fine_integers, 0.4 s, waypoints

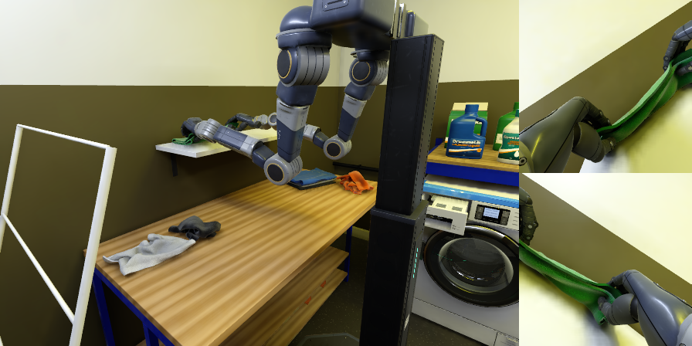R 694 -113 1185, 74 21 -64, 62 17 77, 0, tips 23 52 118, 21 80 128, 3 52 125, -13 71 122, -27 73 110. L 683 114 1187, 74 -21 -64, -62 17 -77, 9, tips 16 -30 124, 22 -53 126, 4 -54 126, -13 -56 123, -29 -57 110. Base. Camera -299 807 1354, 64 -72 -28, -75 -66 -3
69371,-11252,118531,14829,19657,9221,0,2346,5217,11798,2080,7971,12814,344,5182,12481,-1278,7064,12188,-2731,7266,10973,68291,11441,118693,-14883,19617,-9164,881,1623,-2986,12369,2153,-5336,12585,376,-5400,12576,-1318,-5584,12253,-2913,-5743,11033,0,0,0

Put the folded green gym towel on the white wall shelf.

69368,-11293,118539,14762,19589,9320,4259,1412,1813,12416,2080,7271,12514,463,7441,12534,-1277,7407,12187,-2779,7562,10870,68272,11459,118697,-14834,19573,-9213,3981,1523,-1886,12369,2140,-7390,12541,376,-7400,12476,-1218,-7384,12254,-2798,-7544,10883,-37,-21,-1
